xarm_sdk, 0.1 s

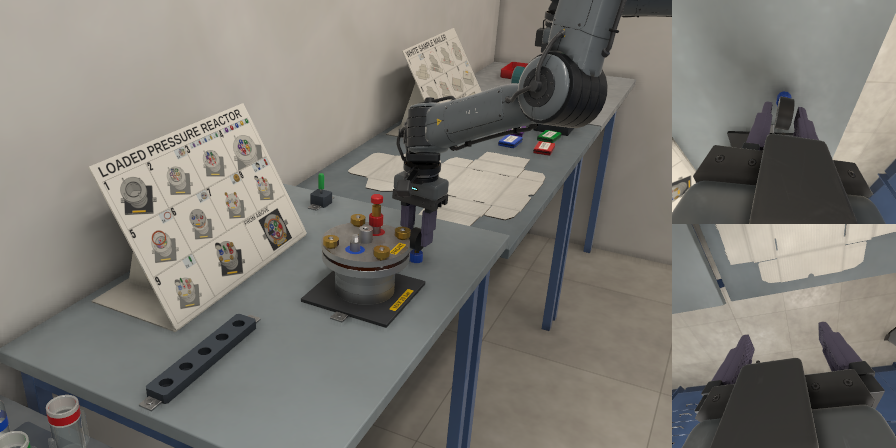R 200 -270 1099, 0 0 -100, 0 -100 0, 94. L 335 151 875, 1 0 -100, -98 17 0, 34. Base. Camera -117 1363 1510, 42 -80 -43, -88 -47 1
right.set_servo_cartesian([200.2, -269.9, 1099.2, -180.0, 0.0, 0.0])
right.set_gripper_position(850)
left.set_servo_cartesian([334.9, 151.4, 875.1, -179.7, 0.2, -100.1])
left.set_gripper_position(304)
base.move(0.0, 0.0, 0.0)

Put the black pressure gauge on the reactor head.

right.set_servo_cartesian([200.4, -269.7, 1099.4, -180.0, 0.0, 0.0])
left.set_servo_cartesian([334.7, 151.4, 875.4, -179.7, 0.2, -100.1])
left.set_gripper_position(0)
